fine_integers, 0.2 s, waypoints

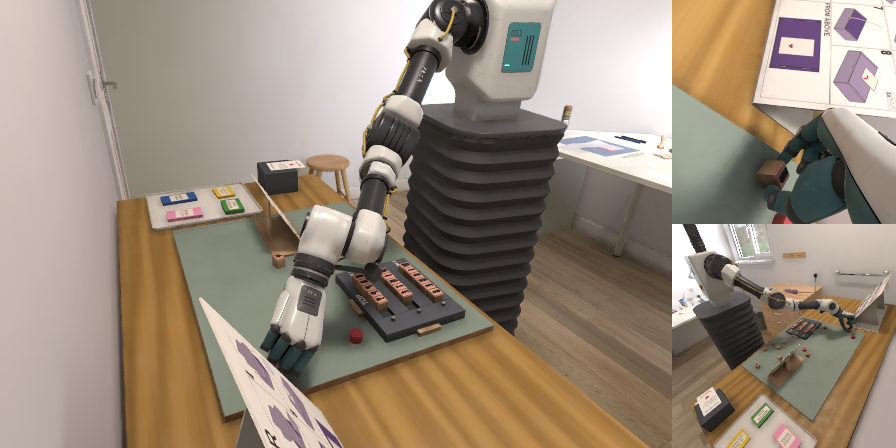R 512 -657 39, -6 -47 -88, 99 -13 0, 12, tips 15 28 124, 16 67 125, 6 43 74, -10 40 66, -21 39 59. Base. Camera 1021 -719 534, -86 25 -44, 27 96 2
51171,-65711,3871,20870,18225,-5207,1206,1531,2798,12397,1558,6696,12515,605,4313,7417,-960,4046,6577,-2116,3907,5942,0,0,0

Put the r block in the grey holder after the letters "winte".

51161,-65731,3888,20875,18221,-5210,893,1530,2869,12396,1508,6498,12516,581,4363,7371,-962,4036,6547,-2138,3952,5937,17,-8,1
